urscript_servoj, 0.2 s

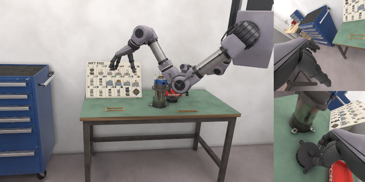R joints 20 33 59 61 -60 -54, 524 -502 80, 0 0 -100, 88 47 0, 34, tips 15 22 124, 23 71 125, 5 71 125, -11 40 66, -27 37 59. L joints 39 3 105 3 -107 1, 590 284 412, 0 0 -100, -100 0 0, 96, tips 15 12 123, 26 -105 124, 5 -106 125, -16 -106 122, -40 -102 103. Torso joints 518. Base. Camera 32 1279 653, 41 -86 -30, -90 -44 4
servoj([0.3558, 0.5813, 1.0377, 1.0573, -1.0390, -0.9403]) # right
rq_move(164) # right
set_thumb([0.015, 0.022, 0.124]) # right
set_index([0.023, 0.071, 0.125]) # right
set_middle([0.005, 0.071, 0.125]) # right
set_ring([-0.011, 0.040, 0.066]) # right
set_little([-0.027, 0.037, 0.059]) # right
servoj([0.6835, 0.0500, 1.8382, 0.0526, -1.8756, 0.0138]) # left
rq_move(0) # left
set_thumb([0.015, 0.012, 0.123]) # left
set_index([0.026, -0.105, 0.124]) # left
set_middle([0.005, -0.106, 0.125]) # left
set_ring([-0.016, -0.106, 0.122]) # left
set_little([-0.040, -0.102, 0.103]) # left
set_torso([0.518])
set_base([0.000, 0.000, 0.0000])

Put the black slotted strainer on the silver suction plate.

servoj([0.3854, 0.5399, 0.9562, 1.0395, -1.0009, -0.9933]) # right
rq_move(165) # right
set_index([0.023, 0.072, 0.125]) # right
set_little([-0.027, 0.037, 0.060]) # right
servoj([0.6831, 0.0479, 1.8384, 0.0510, -1.8755, 0.0139]) # left
set_base([0.000, 0.000, 0.0002])
